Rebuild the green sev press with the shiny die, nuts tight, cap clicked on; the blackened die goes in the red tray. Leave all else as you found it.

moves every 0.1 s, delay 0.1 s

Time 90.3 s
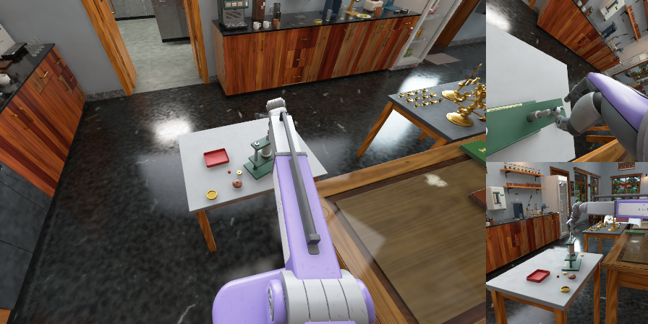C549 R541665452514599497523500597015t515524622i515572623m506536587r491532578l481532571e532615400 E488549

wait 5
R500503499
R500507498501499501500
R500510498
R501511499
R501512499
R501510499
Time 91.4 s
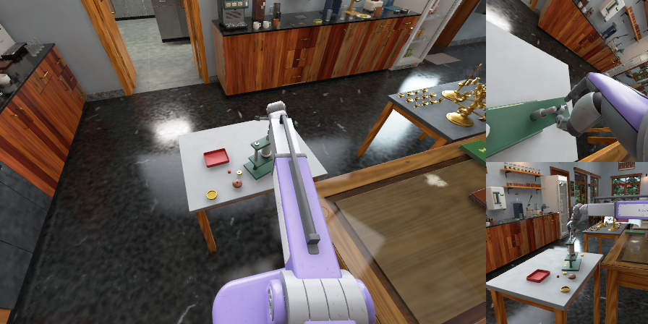C549 R541668452513599498522500598015t515524622i515572623m506536587r491532578l481532571e532618400 E488549

R500505499
hold
hold
Rt500501501i500497500
Rt500504500i500494499
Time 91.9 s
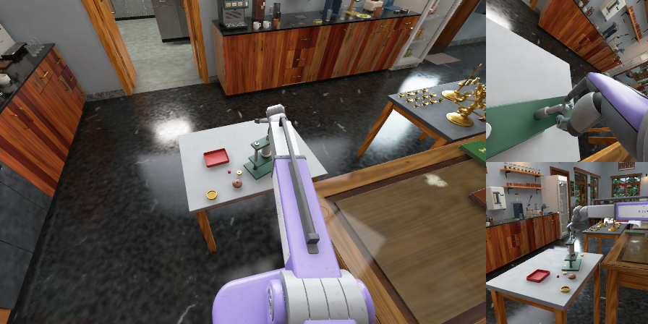C549 R541671451513599498522500598015t515524622i515571623m506536587r491532578l481532571e532620400 E488549

Rt500505500i500493499
Rt500505500
Rt500504500i500500501
Rt500504500
Rt500504500i500500501
